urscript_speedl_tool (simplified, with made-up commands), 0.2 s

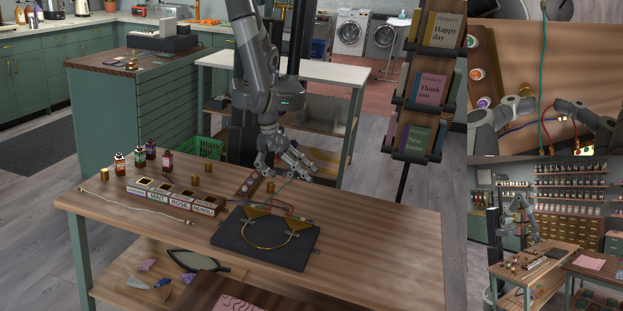R 192 672 1282, 27 96 0, 84 -23 -48, 24, tips 0 -25 158, 30 124 157, 0 23 160, -30 125 157. Base. Camera 746, 2 42 91, 100 -5 0

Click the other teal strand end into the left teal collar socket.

speedl(in_tool([0.125, -0.009, 0.086, 0.35, 0.12, 0.13]), a=5)
rq_move(215)
set_thumb([0.000, 0.000, 0.000])
set_index([0.000, 0.000, 0.000])
set_middle([0.000, 0.000, 0.000])
set_ring([0.000, 0.000, 0.000])
set_base([0.000, 0.000, 0.00])
